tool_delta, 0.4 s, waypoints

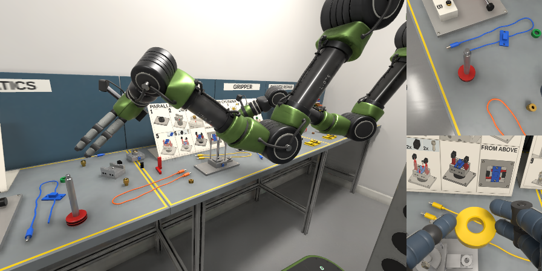R 133 188 828, -41 55 72, 79 -18 59, 34, tips 0 -26 145, 12 23 146, -12 27 147. L -259 148 444, -69 72 -7, -10 0 100, 126, tips 0 75 145, 12 -74 147, -12 -74 147. Base. Camera 388, 1 29 96, 100 -3 0

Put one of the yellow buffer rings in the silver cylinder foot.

R500429493504501499484t500503499i500499500m500494499 L500500500
